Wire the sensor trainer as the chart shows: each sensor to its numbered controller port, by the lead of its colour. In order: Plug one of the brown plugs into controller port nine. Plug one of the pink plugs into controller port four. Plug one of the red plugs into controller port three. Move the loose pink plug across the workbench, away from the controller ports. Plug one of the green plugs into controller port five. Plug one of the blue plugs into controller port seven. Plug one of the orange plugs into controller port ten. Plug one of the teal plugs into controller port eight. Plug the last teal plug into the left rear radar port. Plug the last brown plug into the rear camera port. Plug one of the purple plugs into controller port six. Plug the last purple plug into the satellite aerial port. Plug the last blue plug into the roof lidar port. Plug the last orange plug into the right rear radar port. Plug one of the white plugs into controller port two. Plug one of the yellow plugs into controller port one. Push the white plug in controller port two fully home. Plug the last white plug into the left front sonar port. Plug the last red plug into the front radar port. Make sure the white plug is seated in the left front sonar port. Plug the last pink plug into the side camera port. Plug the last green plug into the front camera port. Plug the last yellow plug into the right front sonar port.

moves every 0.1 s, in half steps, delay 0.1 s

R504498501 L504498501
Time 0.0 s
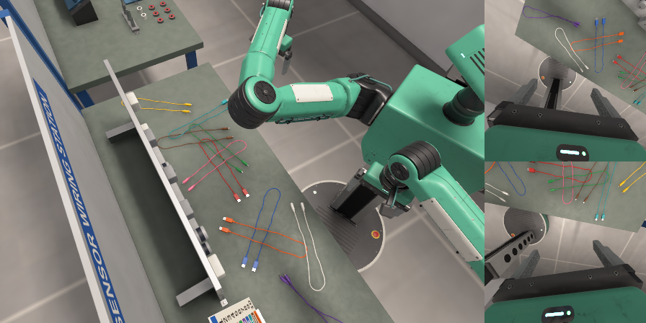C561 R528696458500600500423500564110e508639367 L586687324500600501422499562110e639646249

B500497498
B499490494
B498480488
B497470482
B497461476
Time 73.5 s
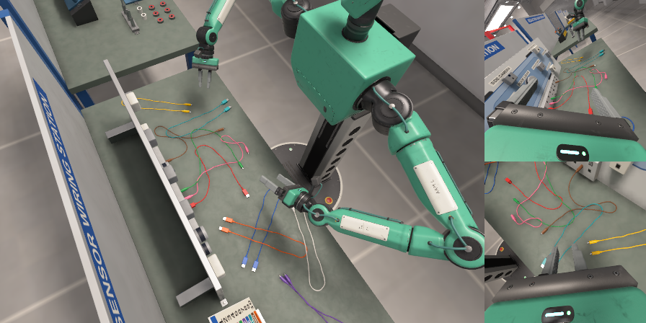C561 R461764492492582443401500515026e512676591 L528741367431521569560569540110e645691296

L490506495502492493500
L480514485506486485500
L470522474512478479500
L461530467516470472500
L454540458518462466500
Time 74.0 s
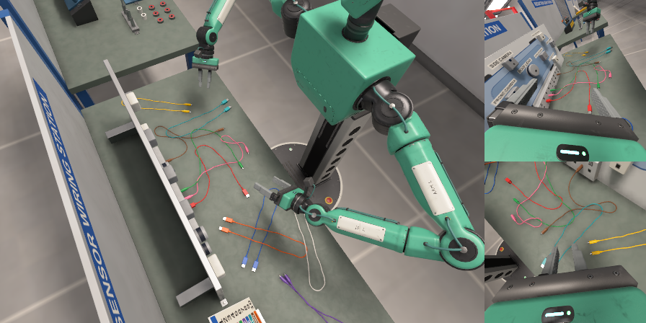C561 R461764492492582443401500515026e512676591 L521746362424528559563555555110e641692295

L451546449521454461500
L453554442524448458500
L455560435527440455500e460518494
L460564431530434456500e454518494
L469564426530428458500e450516496
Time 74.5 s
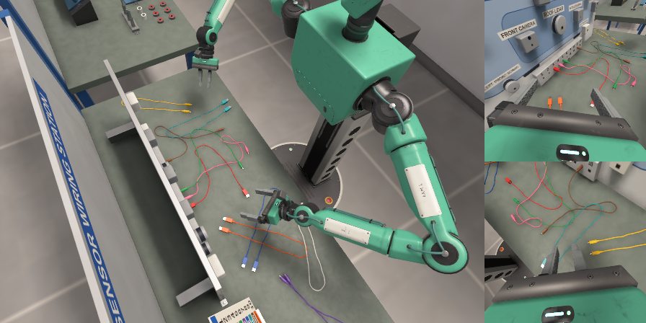C561 R461764492492582443401500515026e512676591 L508762345417550526537515592110e631697294

L482566426528424459500e448516496
L492564427527420461500e446514497
L504560431524418465500e445516499
L514552434520418470500e446516501
L523544442515420474500e448512501
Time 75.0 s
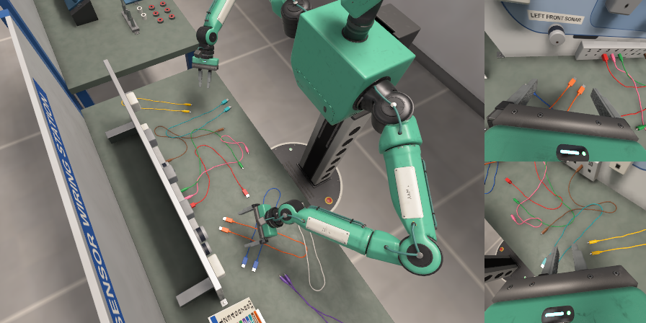C561 R461764492492582443401500515026e512676591 L507779325435575483464490593110e617701293

L529536448509424478500e448512503
L534526457505428484500e451508504
L535516465500434487500e454504503
L534508470498442488500e460508505
L532504475495452491500e466508505
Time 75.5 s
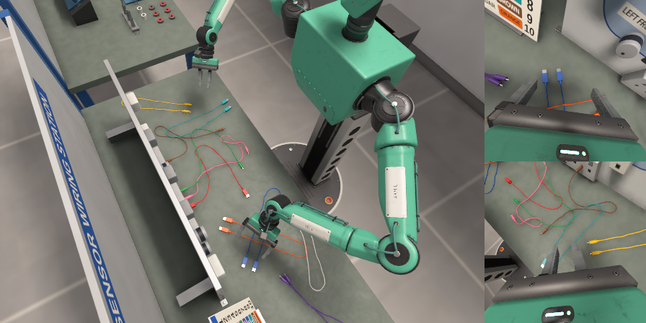C561 R461764492492582443401500515026e512676591 L515785314469583454414495550110e606703294

L526500483494462494500e470504504
L521498489494470496500e476504504
L515498493497480497500e484502503
L509498497
L504498499500498500500
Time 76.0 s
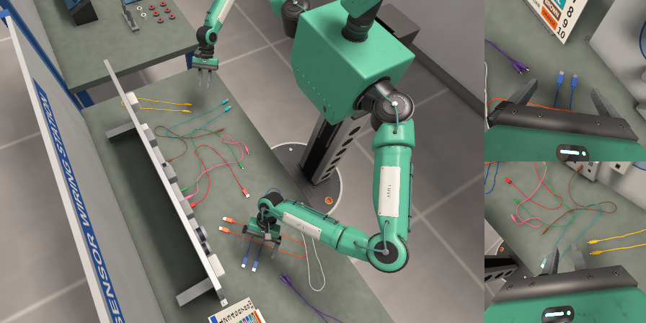C561 R461764492492582443401500515026e512676591 L520785311484582445404500528110e601704295

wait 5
L504498501
hold
hold
hold
L502498499500500500494
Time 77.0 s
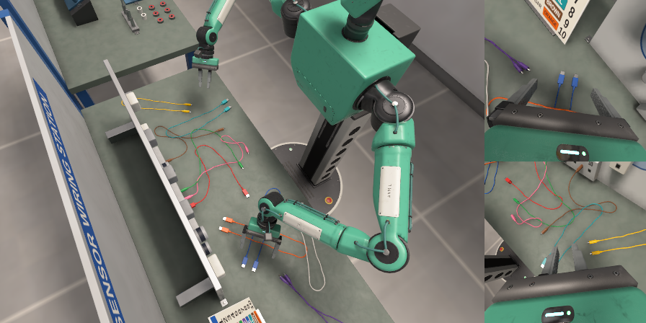C561 R461764492492582443401500515026e512676591 L520785311484582445404500528110e601704295

L502500499
hold
hold
L502498499500500500483
L502500499
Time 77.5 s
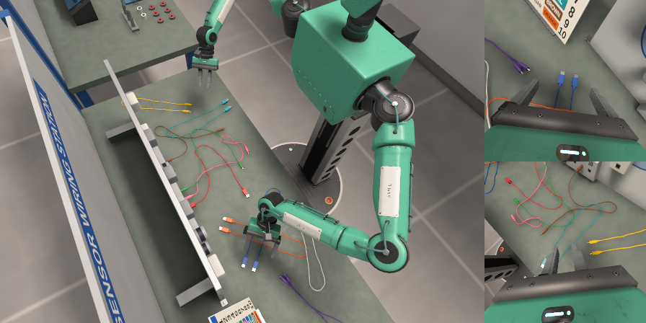C561 R461764492492582443401500515026e512676591 L520785311484582445404500528087e601704295

L502502499498500501476
L502504499
L502506499500500500475
L501512497
L501518496500500500487
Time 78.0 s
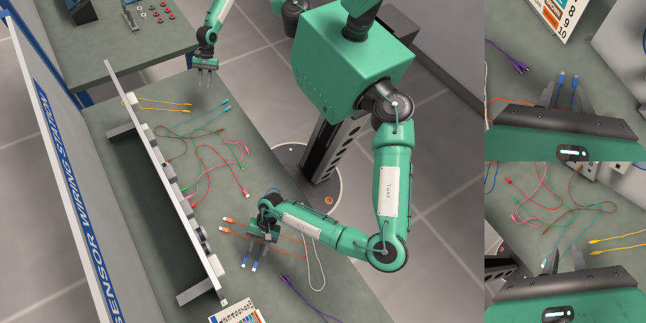C561 R461764492492582443401500515026e512676591 L520788310484582445404500528031e601705295

L500522494
L500524494
L500522494
L501516496
hold
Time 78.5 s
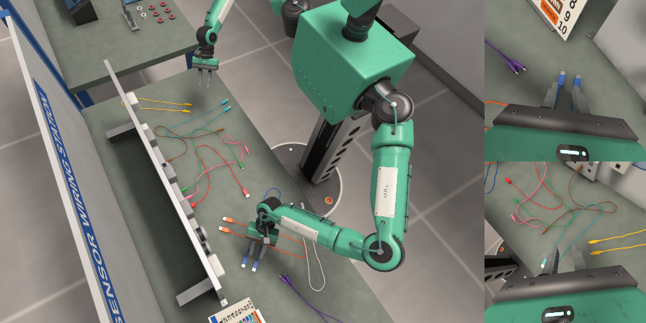C561 R461764492492582443401500515026e512676591 L519793309484582445404500528029e600708296

hold
hold
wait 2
L502508493500502500500
L504518488500504500500e501496497
L506530481501508502500
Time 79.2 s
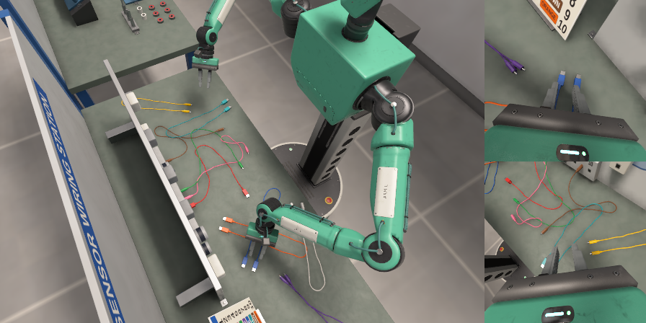C561 R461764492492582443401500515026e512676591 L519795308484582445404501529029e600708296

L504536475501510502500
L505538477
L503532484500504500500
L499522492
L501514496
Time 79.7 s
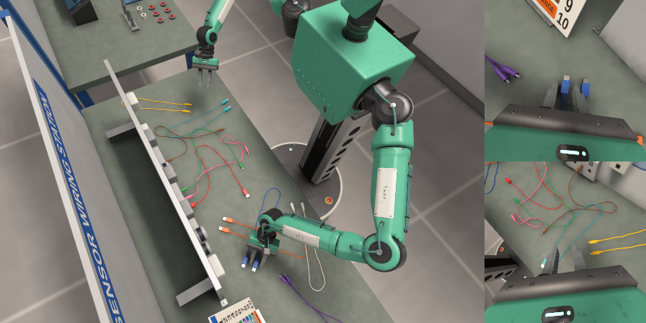C561 R461764492492582443401500515026e512676591 L520804303480582446406500535029e601710297

L502506499
hold
L503500501500500500471
hold
hold
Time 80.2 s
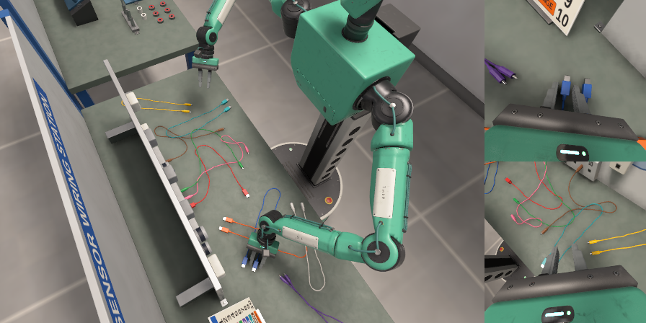C561 R461764492492582443401500515026e512676591 L520806303480582446406501535016e601711297

hold
hold
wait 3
L501492502
L501482504
L500470513500502500500
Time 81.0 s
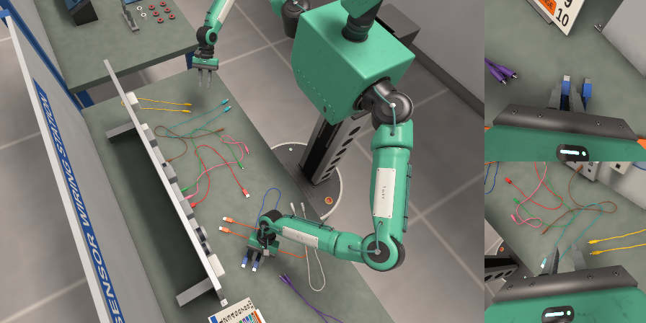C561 R461764492492582443401500515026e512676591 L520804303480582446406500535016e601710297

L496462525500504500500e494484496
L481462544500508500500e478488499
L466466562500512500500e463496504
L453476579500518500500e448510513
L441484594500522500500e433516520
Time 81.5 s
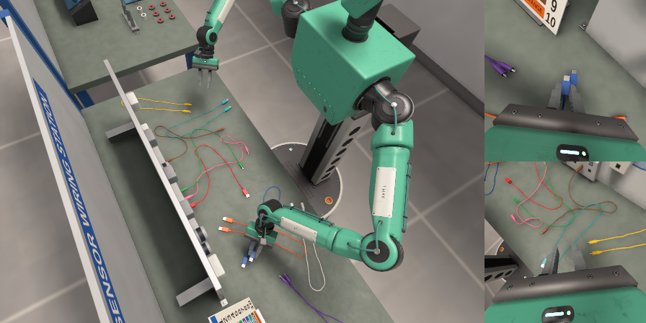C561 R461764492492582443401500515026e512676591 L514796314476582448409500542016e595709298

L436488599500522500500e424518525
L436490599500522500500e422518530
L437490601500524500500e423516534
L435490602501524502500e422514539
L434490600501524502500e422514545
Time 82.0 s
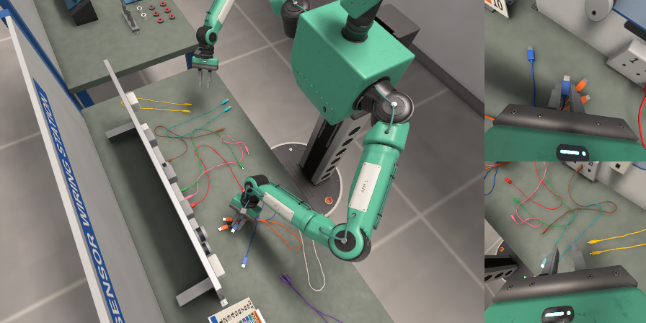C561 R461764492492582443401500515026e512676591 L496793342466582454421501561016e573714307

L434490600500524500500e424512549
L436490599502524499500e425510553
L437490601502524499500e429508553
L437490601501522502500e427506560
L436490599501520502500e429504566
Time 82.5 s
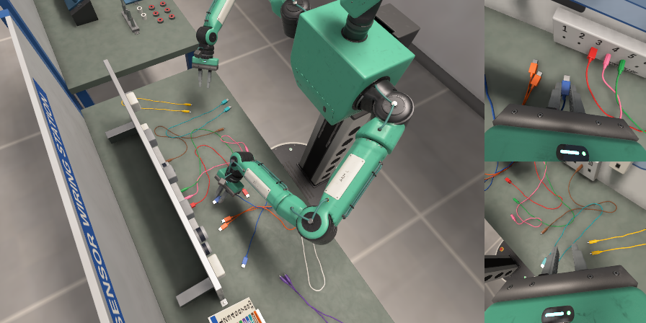C561 R461764492492582443401500515026e512676591 L476791373456582464438500578016e553716322

L436490599500518500500e433506571
L436490599500516500500e434506579
L437490595501512502500e439506582
L436492585501508502500e447504581
L439502563503506501500e458506571
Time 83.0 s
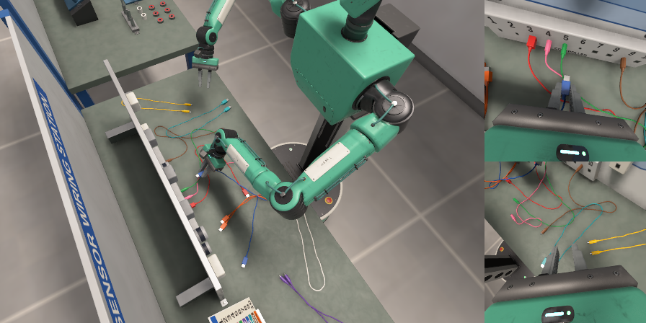C561 R461764492492582443401500515026e512676591 L457789399452582470448501585016e536717343

L442510536e471506558
L448518507500502500500e482506542
L453520486e489506529
L461516479e494504519
L470508480
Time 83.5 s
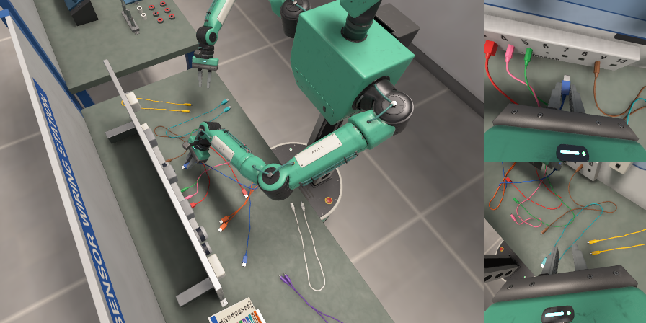C561 R461764492492582443401500515026e512676591 L443794402451583471450501586016e531719353

L481502487501500502500
L491500491
hold
hold
hold
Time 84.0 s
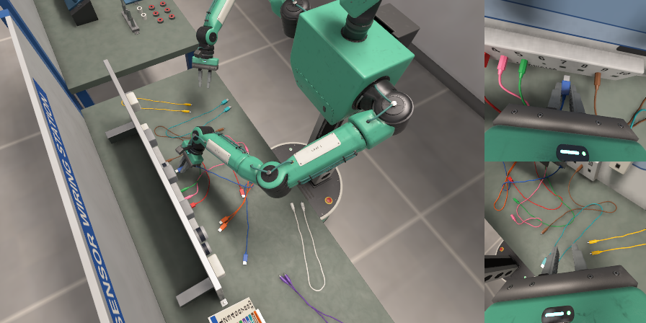C561 R461764492492582443401500515026e512676591 L439795400451582472450500587016e530719354

hold
hold
hold
hold
L504496499
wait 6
L499502490
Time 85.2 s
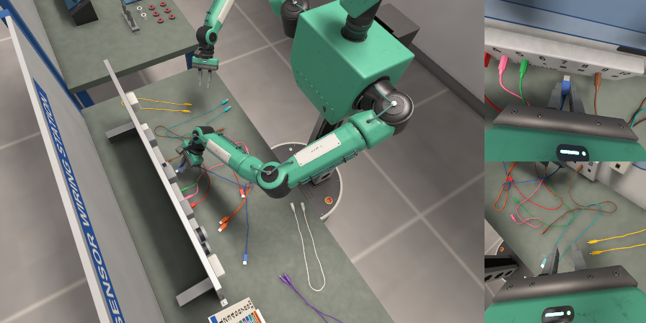C561 R461764492492582443401500515026e512676591 L440795400451582471450500586016e530719354

L496504480
L492504477
L489502480
L487500487
L489498491
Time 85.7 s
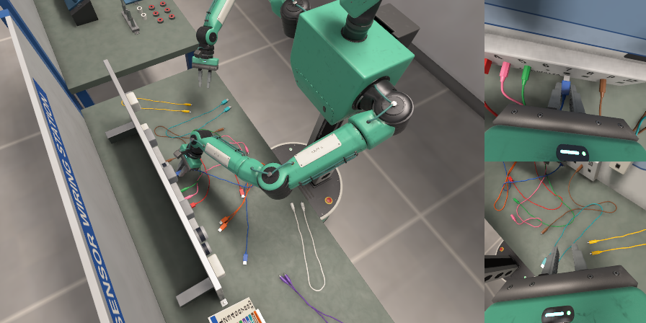C561 R461764492492582443401500515026e512676591 L437796395451582472450500586016e531719354

L494498494
hold
hold
L489498491
L481498487
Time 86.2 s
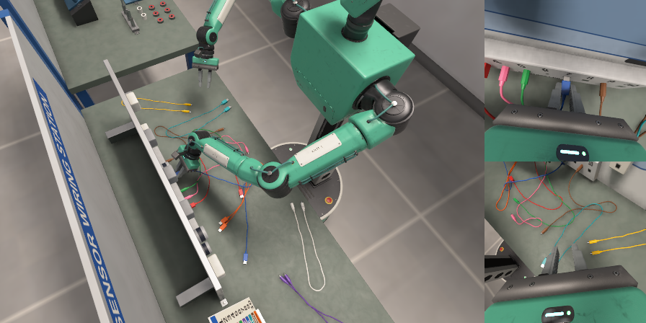C561 R461764492492582443401500515026e512676591 L435796394452583472450500586016e530719354

L481498487
L478498486
hold
hold
hold
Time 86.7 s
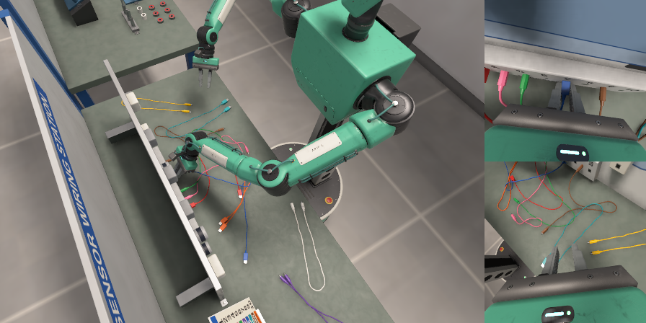C561 R461764492492582443401500515026e512676591 L434796393453583472450501586016e530719356

L494498496e498496501
L504498501e499494496
hold
L504498501
hold
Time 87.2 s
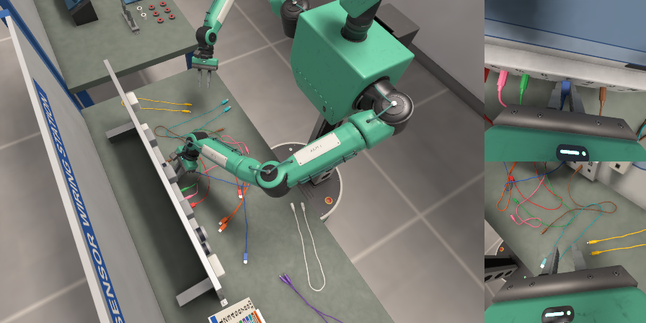C561 R461764492492582443401500515026e512676591 L434796393451583471450500586016e530718354

hold
hold
hold
R506500485500502500500
R510504467500504500500 L502498499500500500512
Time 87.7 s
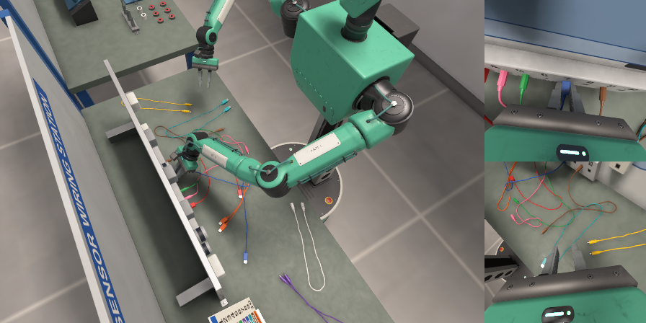C561 R461764491491582443401500516026e511676591 L434796393451582471450500586016e530718354

R514510441501506502500
R518514416501508502500 L502496499
R521518394500512500500 L507490502
R526522382500514500500 L515482506
R528522377500514500500 L534472514
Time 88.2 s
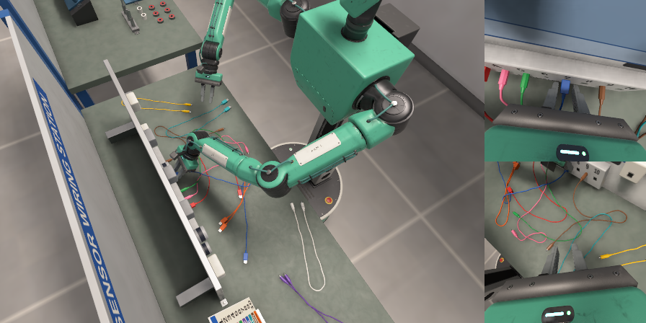C561 R465769467486582445403500524026e492684579 L435794394451582471450500586028e530717353

R528522377500514500500 L553462518500502500500
R526520375500514500500e411566393 L573458511500506500500e520484447
R526520375500516500500e421568383 L591462495500512500500e531480429
R526520377500516500500e436572378 L599468469500518500500e548478410
R526522377500514500500e449574374 L602474447500522500500e565474398
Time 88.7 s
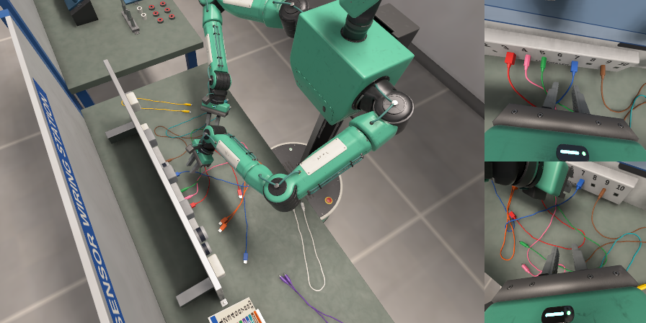C561 R471776433479582447407500537026e469703549 L456785394448582476458500591028e538713336

R526522377498514501500e463572369 L604478432500524500500e578470394
R527522379499514503500e474566365 L604480427500526500500e592468396
R527522379501514502500e486562363 L603480423500528500500e602462401
R527522379500514500500e497556364 L605480423499528498500e611458408
R525522380500514500500e507550365 L605480423499528498500e620456418
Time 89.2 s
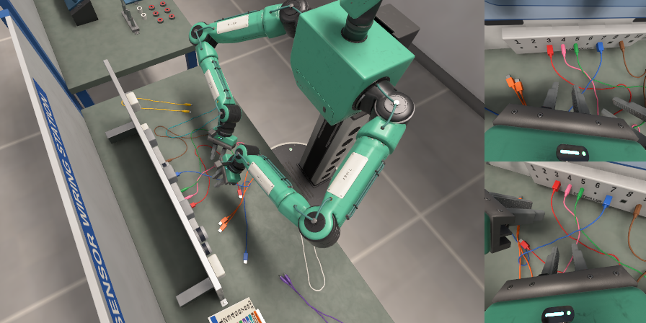C561 R478783399472582450413500549026e463721512 L483779374444582489481500598028e564703308

R525522380500514500500e517544368 L604480425500526500500e630454427
R525522380500514500500e526538369 L604480425500526500500e637450437
R525522380500514500500e535532372 L604480425500528500500e644446450
R523522380498512501500e544528373 L601480424500528500500e650442463
R523520385499512503500e550522380 L602480426500528500500e651442479
